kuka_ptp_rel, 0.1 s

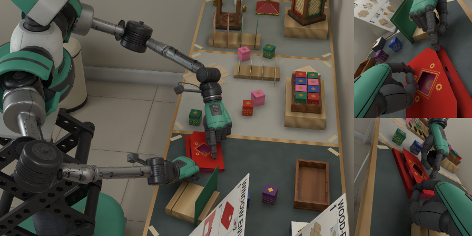R joints 102 77 -120 108 128 -23 -59, 479 -238 6, 12 17 -98, 55 81 21, 0, tips 33 78 95, 29 110 121, 6 40 64, -10 37 59, -22 37 54. L joints 70 15 -68 68 86 -53 -39, 572 -82 16, 3 -14 -99, -23 96 -14, 0, tips 32 -78 94, 29 -110 122, 5 -40 64, -10 -38 59, -22 -37 54. Torso joints 217. Base. Camera 507 -1488 1262, -3 78 -63, 100 2 -2

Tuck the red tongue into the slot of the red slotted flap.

L: PTP_REL {A1 -0.08, A2 0.11, A3 -0.02, A4 0.20, A5 -0.07, A6 0.05, A7 0.10}
